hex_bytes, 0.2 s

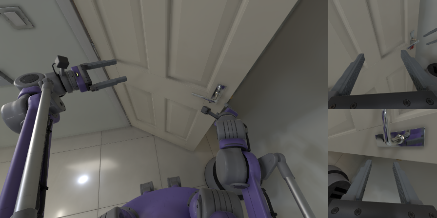R 262 532 321, 30 65 70, 50 -73 46, 46. L -166 355 382, 82 20 53, 52 10 -85, 80. Camera 1555, 0 85 52, 100 0 0

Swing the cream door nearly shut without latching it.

9AD81970A7908F56916C9800800800800800800000
